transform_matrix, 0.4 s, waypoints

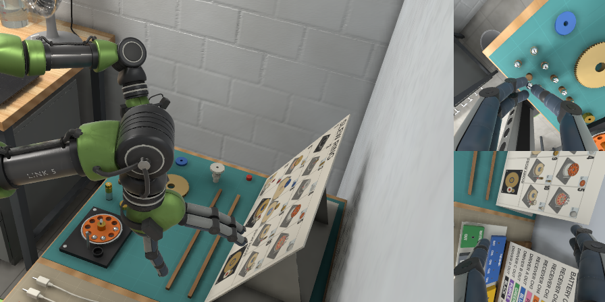R 639 -47 234, 59 19 -78, 75 23 62, 126, tips 0 -75 146, 12 74 147, -12 74 147. L 367 384 48, -1 1 -100, 65 -76 -1, 3, tips 0 11 146, 12 -11 148, -12 -7 146. Camera 736 -551 854, -11 77 -62, 97 23 11
right matrix: -0.303 0.746 0.593 0.639 0.953 0.235 0.191 -0.047 0.003 0.623 -0.782 0.234; gripper: 0.126; thumb: 0.000 -0.075 0.146; index: 0.012 0.074 0.147; middle: -0.012 0.074 0.147
left matrix: 0.757 0.654 -0.005 0.367 0.654 -0.757 0.009 0.384 0.002 -0.010 -1.000 0.048; gripper: 0.003; thumb: 0.000 0.011 0.146; index: 0.012 -0.011 0.148; middle: -0.012 -0.007 0.146

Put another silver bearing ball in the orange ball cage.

right matrix: -0.303 0.746 0.593 0.639 0.953 0.234 0.191 -0.048 0.004 0.623 -0.782 0.234
left matrix: 0.662 0.748 -0.053 0.393 0.750 -0.660 0.052 0.228 0.004 -0.074 -0.997 0.072; gripper: 0.000; thumb: 0.000 0.008 0.144; index: 0.012 -0.006 0.146
